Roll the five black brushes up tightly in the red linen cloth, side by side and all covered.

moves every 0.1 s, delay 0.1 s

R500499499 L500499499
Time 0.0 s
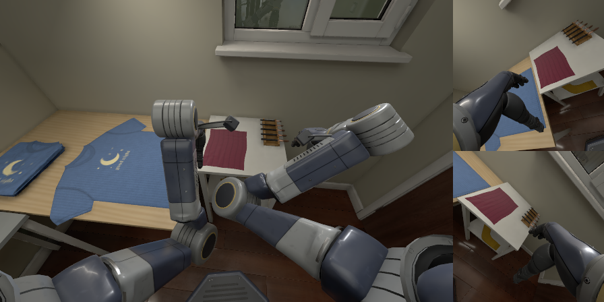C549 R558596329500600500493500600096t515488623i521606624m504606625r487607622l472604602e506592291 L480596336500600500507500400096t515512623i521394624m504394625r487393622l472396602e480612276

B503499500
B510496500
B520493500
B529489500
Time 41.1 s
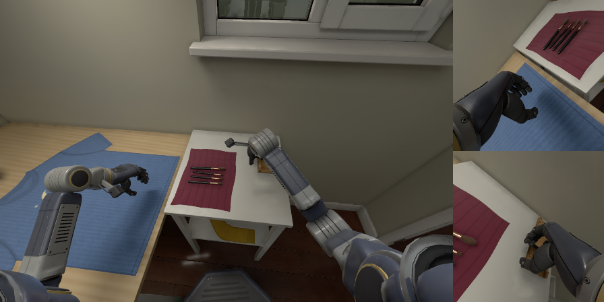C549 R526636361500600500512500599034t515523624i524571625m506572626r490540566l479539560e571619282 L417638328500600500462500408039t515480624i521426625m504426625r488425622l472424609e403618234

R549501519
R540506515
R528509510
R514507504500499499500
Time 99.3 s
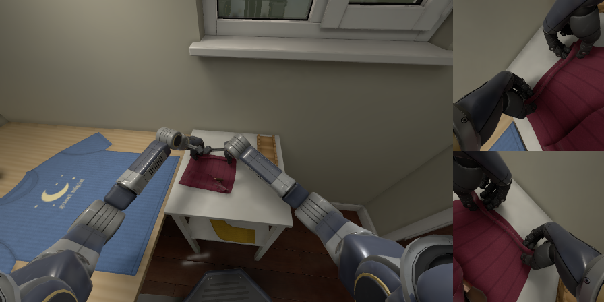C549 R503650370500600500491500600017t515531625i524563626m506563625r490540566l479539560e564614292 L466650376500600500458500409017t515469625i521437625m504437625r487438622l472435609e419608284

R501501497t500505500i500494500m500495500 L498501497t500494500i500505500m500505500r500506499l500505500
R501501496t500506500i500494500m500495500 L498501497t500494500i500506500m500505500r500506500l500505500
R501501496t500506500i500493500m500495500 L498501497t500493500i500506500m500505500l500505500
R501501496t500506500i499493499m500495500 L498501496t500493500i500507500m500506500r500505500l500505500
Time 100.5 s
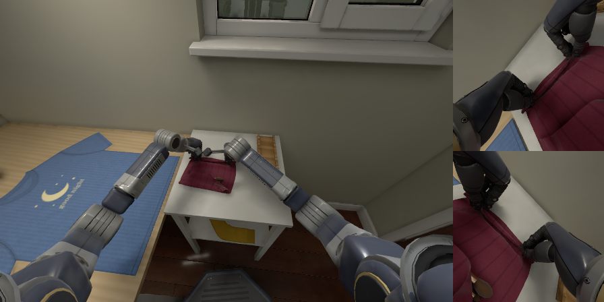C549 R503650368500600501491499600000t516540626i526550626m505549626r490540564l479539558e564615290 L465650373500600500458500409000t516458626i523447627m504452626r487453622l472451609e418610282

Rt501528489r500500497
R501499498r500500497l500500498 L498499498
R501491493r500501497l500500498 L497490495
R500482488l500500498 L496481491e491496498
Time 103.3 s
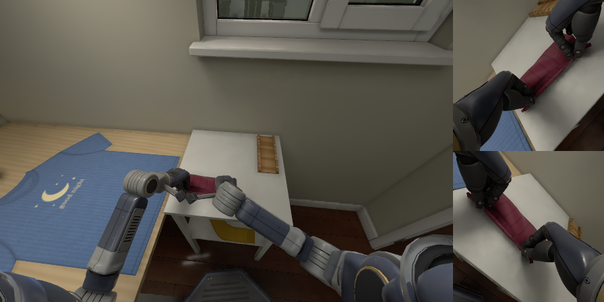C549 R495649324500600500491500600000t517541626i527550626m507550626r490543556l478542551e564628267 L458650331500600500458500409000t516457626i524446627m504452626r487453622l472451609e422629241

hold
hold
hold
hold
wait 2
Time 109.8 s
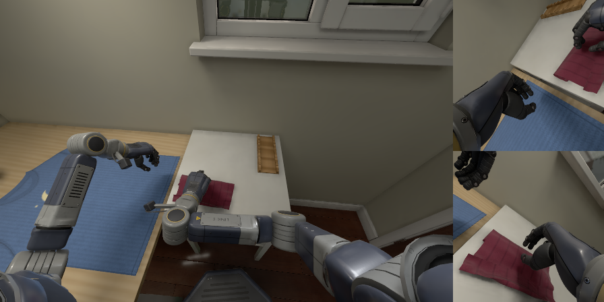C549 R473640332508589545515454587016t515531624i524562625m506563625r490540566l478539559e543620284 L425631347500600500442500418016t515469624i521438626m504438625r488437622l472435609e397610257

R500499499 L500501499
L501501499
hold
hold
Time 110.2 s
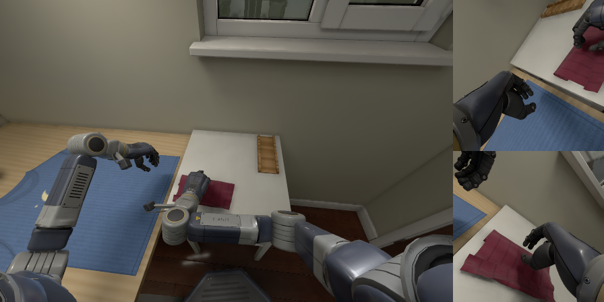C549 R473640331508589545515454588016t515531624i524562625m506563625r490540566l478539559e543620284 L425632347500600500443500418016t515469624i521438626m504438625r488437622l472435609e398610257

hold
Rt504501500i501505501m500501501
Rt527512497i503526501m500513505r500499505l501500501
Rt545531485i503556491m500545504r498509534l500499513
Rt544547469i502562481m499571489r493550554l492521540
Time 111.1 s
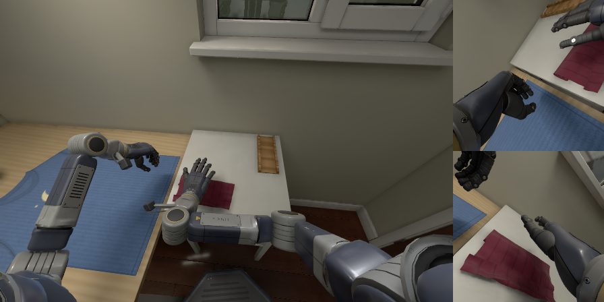C549 R473640331508589545515454588034t567593582i527639601m505645611r483626613l461598603e543620284 L425632347500600500443500418016t515469624i521438626m504438625r488437622l472435609e398610257

Rt494504499m500503496r500505495l502508493
R500508496
R498523489i500501500e500504494
R497534485500500501500t496501500m500501499l500501498e499506491
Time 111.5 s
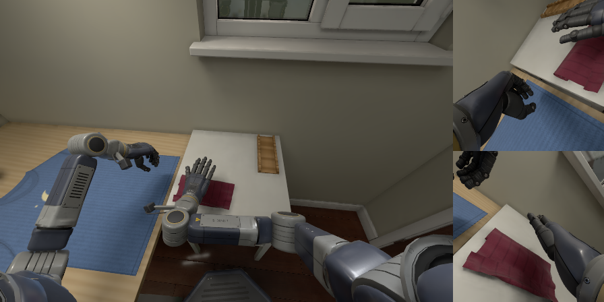C549 R473642331508589545515454588029t557603574i527643597m505653603r482644598l460623585e543621283 L425632347500600500443500418016t515469624i521438626m504438625r488437622l472435609e398610257

R496537483t497501500
R497533486t501500500
R498526492l499501499
R500521497
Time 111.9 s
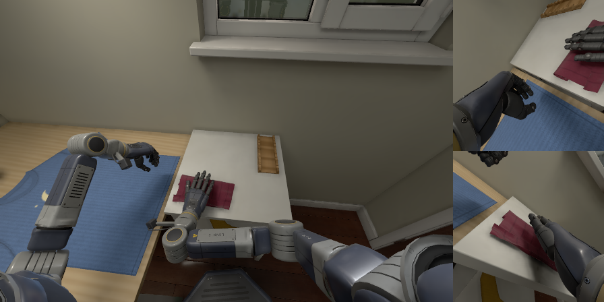C549 R471658324507589545516454587030t555604575i527644597m505654602r482645598l461622587e542623279 L425632347500600500443500418016t515469624i521438626m504438625r488437622l472435609e398610257

R501518499t501500500l499502498
R502512506l500502498
R504505517
R505502524t499501500
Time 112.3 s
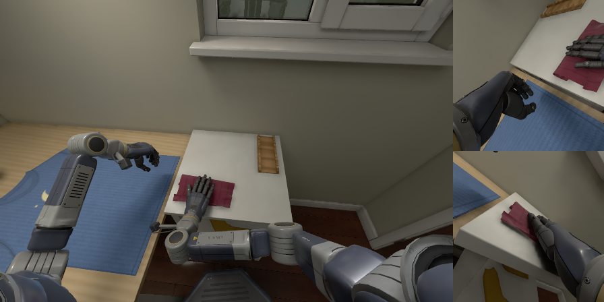C549 R471665326507589545516454587030t557604574i527644596m505654602r482646596l460624584e542624277 L425632347500600500443500418016t515469624i521438626m504438625r488437622l472435609e398610257

R506501526
R506500526i500499501l500499501e503495510
R506500525t499500501e502494511
R506501525t500499501l500498502
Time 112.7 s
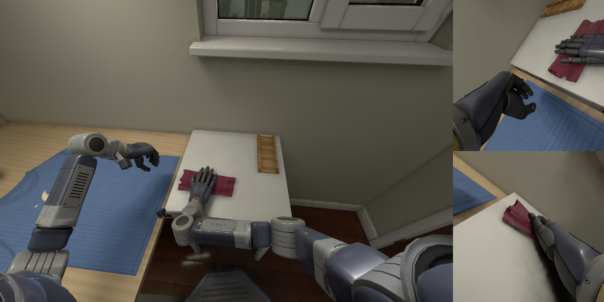C549 R473665338507589545516454587029t555604574i526643597m505654602r482645597l460625583e543622281 L425632347500600500443500418016t515469624i521438626m504438625r488437622l472435609e398610257

R506502525l500498502
R506502525l500498502
R506502525499500500500l500500501
R505496519
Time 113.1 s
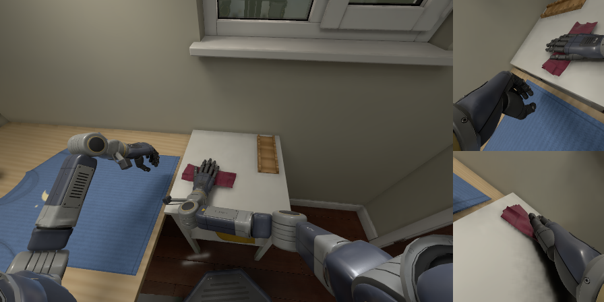C549 R475665350507589545516454587029t555604573i526643597m505654602r482645597l460622586e544620284 L425632347500600500443500418016t515469624i521438626m504438625r488437622l472435609e398610257

R503486509t501499502l500500499
R501476502l500501499
R501472498l500500499e503495507
R500472492t499500499
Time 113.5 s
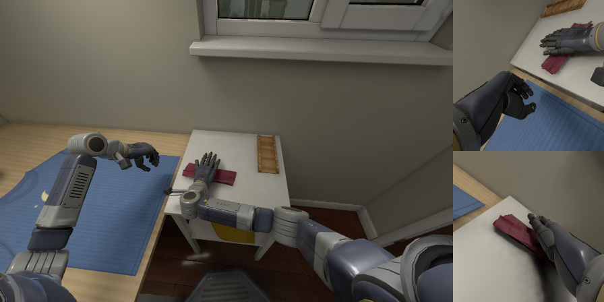C549 R476660353507589545516455588030t556603575i526643597m505654602r482645597l460623585e545619286 L425632347500600500443500418016t515469624i521438626m504438625r488437622l472435609e398610257

R498471484t501500499
R496471474t500500499
R495471467
R494471465
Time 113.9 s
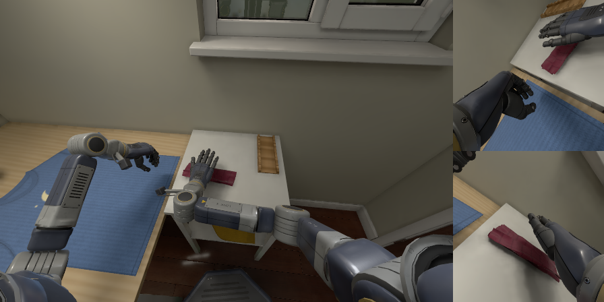C549 R475646345507589545516455588030t556604574i526643597m505654602r482645597l460622585e545618287 L425632347500600500443500418016t515469624i521438626m504438625r488437622l472435609e398610257

R494470465
R496477472e491497503
R499490487
R501498497
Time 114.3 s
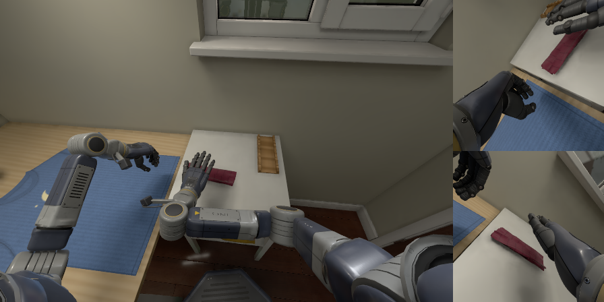C549 R472635332507589545516455588030t556604574i526643597m505654602r482645597l460622585e542618287 L425632347500600500443500418016t515469624i521438626m504438625r488437622l472435609e398610257

hold
hold
R501518506500501500500
R501537512500502500500
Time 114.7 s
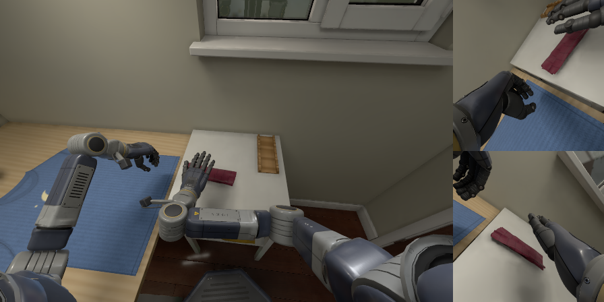C549 R472636332507589545516455588030t555604574i526643597m505654602r482645597l460622585e542618287 L425632347500600500443500418016t515469624i521438626m504438625r488437622l472435609e398610257

R502544514500502500500
R502542514501502501500
R502537511e498501498
R502531508500501500500
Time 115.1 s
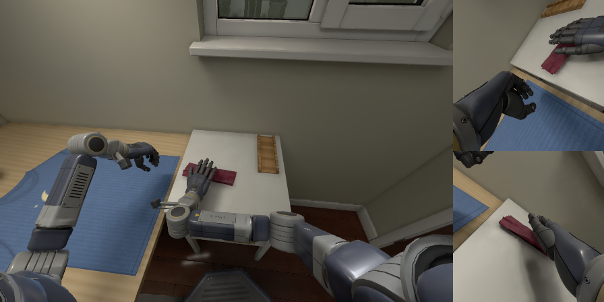C549 R473655339509589545519455587030t556604574i526643597m505654602r482645597l460622585e542620283 L425632347500600500443500418016t515469624i521438626m504438625r488437622l472435609e398610257

R502524505
R501518503
R503510508
R505503515
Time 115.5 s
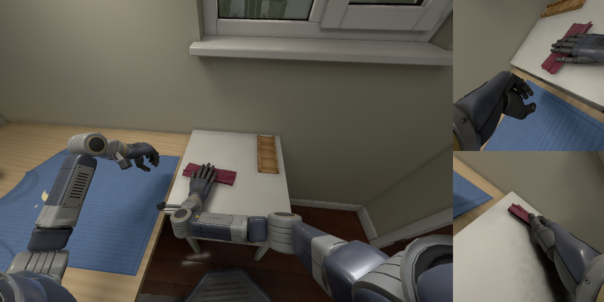C549 R473665341509589545519455587030t556604574i526644596m505654602r482645597l460622585e541620283 L425632347500600500443500418016t515469624i521438626m504438625r488437622l472435609e398610257

R506500518
R505498517t500500501
R503488510
R501475503500500501500
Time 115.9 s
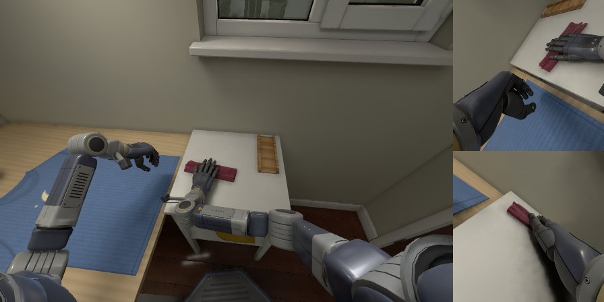C549 R475664349509589544519455587030t556604574i526643597m505654602r482645597l460623584e541619285 L425632347500600500443500418016t515469624i521438626m504438625r488437622l472435609e398610257

R501468498e504496507
R500468493
R497466482
R494463470
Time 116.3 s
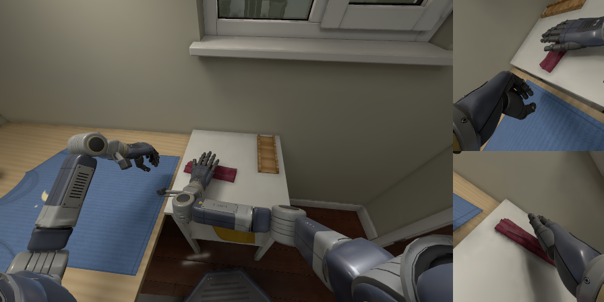C549 R475651347508589545520455587030t556604574i526643597m505654602r482645597l460623585e543618287 L425632347500600500443500418016t515469624i521438626m504438625r488437622l472435609e398610257

R493462463
R494464465
R496478479
R499493493
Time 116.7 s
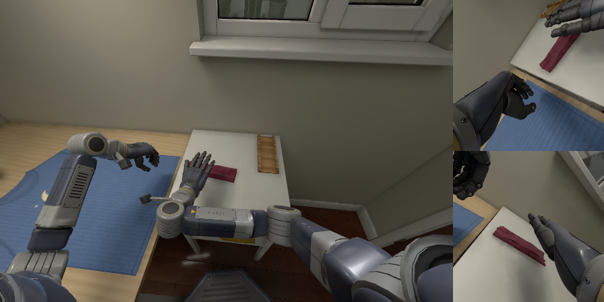C549 R471635333508589545520455587030t556604574i526643597m505654602r482645597l460623585e540618287 L425632347500600500443500418016t515469624i521438626m504438625r488437622l472435609e398610257

hold
hold
R516494492e512502500 L500494496t500505500i500496500m500495500r500495500l500495500
R532488484e525509493 L499489493t500513500i500487500m500487500r500487500l500489500
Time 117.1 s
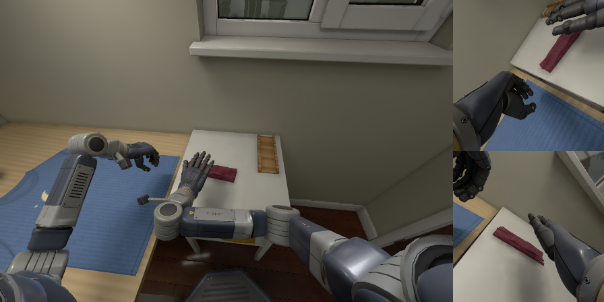C549 R472635332509589545519455587030t556604574i527643597m505654602r482645597l460623585e539617286 L425632347500600500443500418016t515469624i521438626m504438625r488437622l472435609e398610257

R538486481e527518477 L500487492t500520501i500480500m500485501r500480500l500481500
R538486481500500499500e523524462 L500488492t500525501i500475500m500481501r500476500l500477498
R538486482e519524452 L499488493t500526500i500474500m500478501r500481500l500477495
R537487482e516521446 L499488493t500523498i500477498m500473499r500477500l500481493
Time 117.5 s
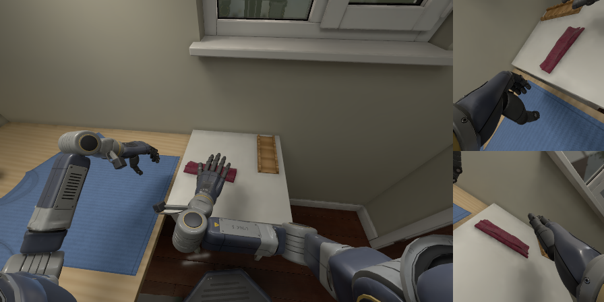C549 R486629325508589545519455587030t556604574i527643597m505654602r482645597l460623585e550625277 L425627344500600500443500418055t515489625i521417626m504421626r488416622l472415609e396609256

R537487483e514516446 L499488492t500515498
R538487483 L500488493r500490499
R538487482 L500488493l500498499
R534488483 L500489493
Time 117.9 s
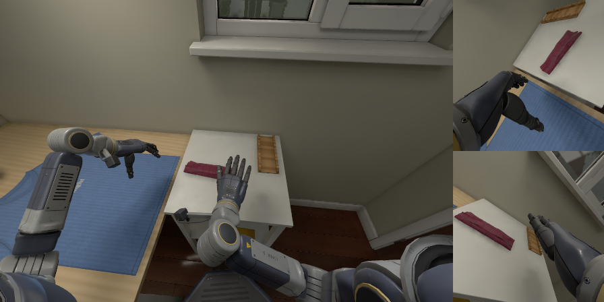C549 R503623318509589544519455587030t556604574i527643597m505654602r482645597l460623585e557632252 L424622342500600500443500418096t515511623i521394624m504395625r488394622l472396603e395608256

R521492489 L500493495
hold
R501500500
hold
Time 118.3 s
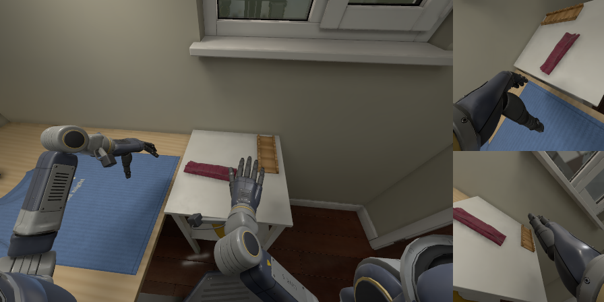C549 R512620314509589545519454587030t556604574i527643597m505654602r482645597l460623585e556632232 L424619340500600500443500418096t515512623i521394624m504394625r488393622l472395602e394607256

hold
hold
R501500498 L501498498
R501500498 L502497499
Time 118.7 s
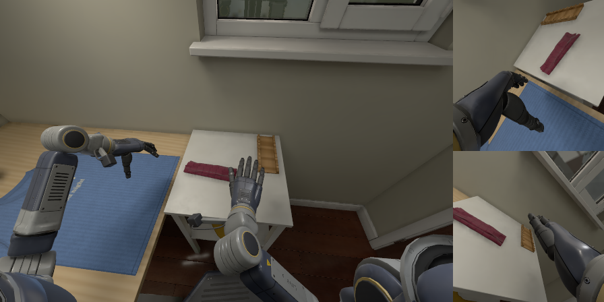C549 R512620313509589545519454587030t556604574i527643597m505654602r482645597l460623585e556632232 L424620340500600500443500418096t515512623i521394624m504394625r488393622l472395602e394607256

L502498499
hold
hold
hold
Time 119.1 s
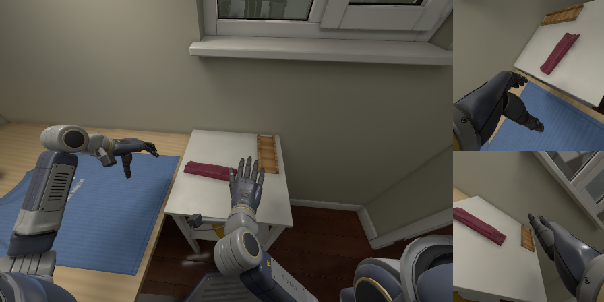C549 R512620313509589545519454587030t556604574i527643597m505654602r482645597l460623585e556632231 L424619340500600500443500418096t515512623i521394624m504394625r488393622l472395602e394607256

hold
hold
hold
hold
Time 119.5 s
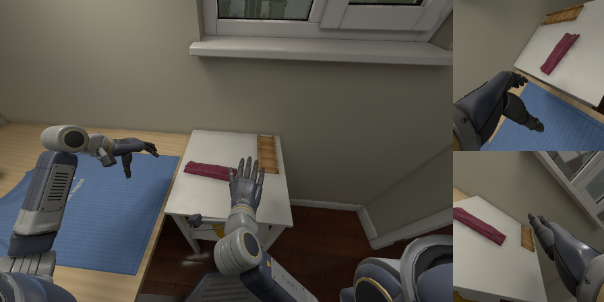C549 R512620313509589545519454587030t556604574i527643597m505654602r482645597l460623585e556632231 L424619340500600500443500418096t515512623i521394624m504394625r488393622l472395602e394607256

hold
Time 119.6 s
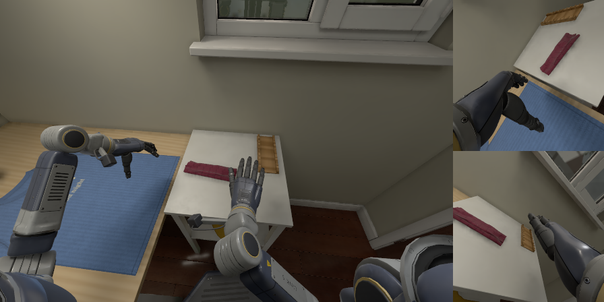C549 R512620313509589545519454587030t556604574i527643597m505654602r482645597l460623585e556632231 L424619340500600500443500418096t515512623i521394624m504394625r488393622l472395602e394607256

hold
hold
hold
hold
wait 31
done
